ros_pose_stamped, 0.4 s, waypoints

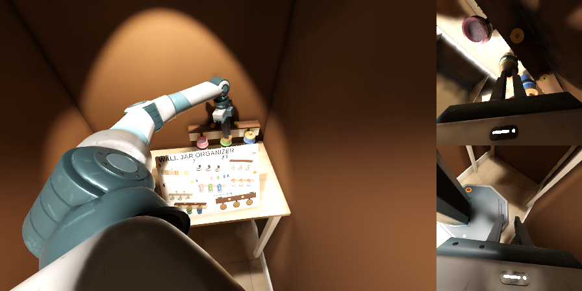R 188 -175 701, 18 56 -81, 98 -17 10, 30. L 611 561 995, 7 -16 -98, 90 43 0, 16. Base. Head 48 46. Camera 106 61 1650, 46 52 -72, 75 -66 0
right_pose: {position: {x: 0.1878, y: -0.1753, z: 0.7014}, orientation: {x: -0.718, y: -0.623, z: -0.265, w: 0.162}}
right_gripper: {position: 0.0301}
left_pose: {position: {x: 0.6108, y: 0.5609, z: 0.9949}, orientation: {x: 0.531, y: 0.842, z: -0.048, w: 0.074}}
left_gripper: {position: 0.0162}
base: {forward: 0.0000, left: 0.0000, turn_left: 0.000}
head: {pan: 0.844, tilt: 0.802}

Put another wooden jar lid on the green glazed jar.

right_pose: {position: {x: 0.1879, y: -0.1751, z: 0.7014}, orientation: {x: -0.718, y: -0.623, z: -0.264, w: 0.163}}
left_pose: {position: {x: 0.6115, y: 0.5608, z: 0.9924}, orientation: {x: 0.531, y: 0.842, z: -0.047, w: 0.074}}
left_gripper: {position: 0.0302}
base: {forward: 0.0000, left: 0.0001, turn_left: 0.000}
